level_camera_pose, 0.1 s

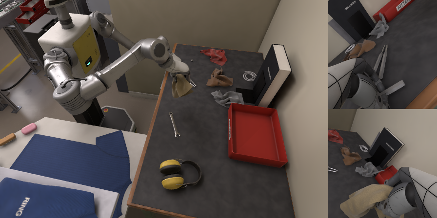R 65 618 647, 0 100 0, 99 0 15, 0, tips 19 50 132, 25 60 135, 6 58 134, -11 56 130. L 70 892 1036, -1 100 0, -93 -1 36, 1, tips 18 -39 123, 19 -63 124, 7 -49 67, -11 -46 60. Base. Camera 1820, -1 78 62, 100 1 0
R516655412500600500599500515000t500500500i500500500m500500500r500500500 L517723509499600500407499536001t500500500i500500500m500500500r500500500 B500500500

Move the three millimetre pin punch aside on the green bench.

Rt501514494i497489496m500497498 L518723509499600500407499536007t499506500i499494500m500500501r500500501
